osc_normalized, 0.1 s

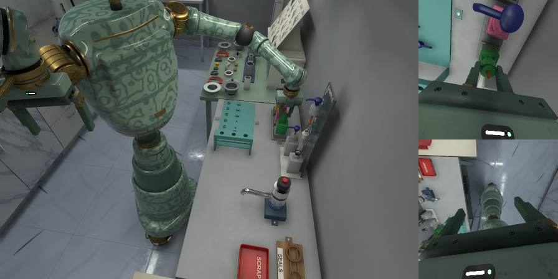R 279 -361 522, 0 0 -100, -72 -69 0, 110. L 503 450 137, 1 1 -100, 84 54 1, 33. Base. Camera 782 -453 880, -44 53 -72, 78 63 -1

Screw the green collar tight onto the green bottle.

[0.000, 0.000, 0.000, 0.000, 0.000, 0.000, -1.00, 0.000, 0.002, -0.002, 0.000, 0.000, 0.000, 0.57, 0.000, 0.000, 0.000]
